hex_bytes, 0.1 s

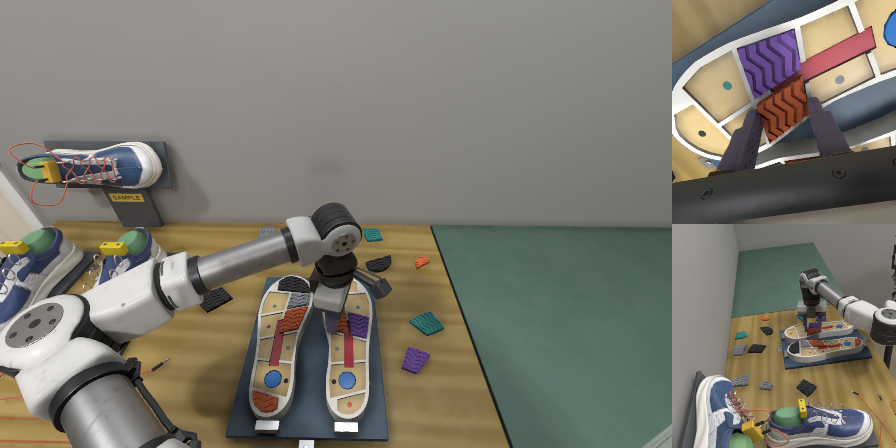R 0 514 355, 0 100 0, -27 0 -96, 45. Base. Camera 1368, 0 62 78, 100 0 0

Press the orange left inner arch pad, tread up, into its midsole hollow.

80080082E8077FF80EAD7800800800
